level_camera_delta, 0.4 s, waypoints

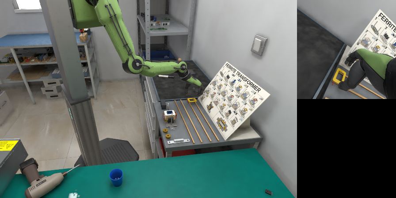R 278 613 1005, 2 100 -3, 100 -2 9, 64, tips 15 7 124, 24 86 125, 7 87 125, -10 40 66. Base. Camera 1519, 0 54 84, 100 1 0

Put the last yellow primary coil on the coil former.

R494539498502499500499t500500500i500500500m500501500r500500500 B500500500
